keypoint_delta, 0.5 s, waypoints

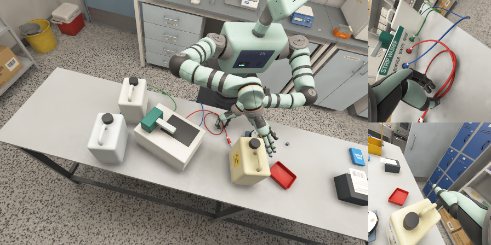R 348 596 332, 23 97 10, 39 0 -92, 25, tips 47 87 62, 22 121 81, 4 129 86. L 298 834 507, 11 97 -22, 98 -7 17, 19, tips 12 -24 105, 20 -55 105, 5 -55 105. Base. Camera 853, 9 85 52, 99 -11 0

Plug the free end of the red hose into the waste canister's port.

R500500500498500504502500496t500500500i500501499m500499500 L505468496509499502490500499t500505500i500495500m500495500 B500500500
